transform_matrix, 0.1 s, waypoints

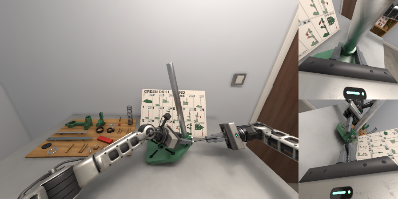R 483 -322 103, 14 95 -27, 61 13 78, 4. L 502 -215 94, 15 -91 -39, -98 -20 9, 38. Base. Head -5 21. Camera 134 -8 448, 93 -8 -36, -8 -100 0
right matrix: -0.778 0.612 0.140 0.483 0.275 0.132 0.952 -0.322 0.564 0.780 -0.271 0.103; gripper: 0.004
left matrix: 0.162 -0.975 0.152 0.502 -0.363 -0.202 -0.910 -0.215 0.917 0.093 -0.387 0.094; gripper: 0.038
base: 0.000 0.000 0.000
head: -0.083 0.365

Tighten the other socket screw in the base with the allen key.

right matrix: -0.673 0.726 0.142 0.483 0.297 0.089 0.951 -0.319 0.677 0.682 -0.275 0.102; gripper: 0.000
left matrix: 0.157 -0.975 0.155 0.502 -0.355 -0.202 -0.913 -0.214 0.921 0.088 -0.378 0.096; gripper: 0.001
head: -0.069 0.365
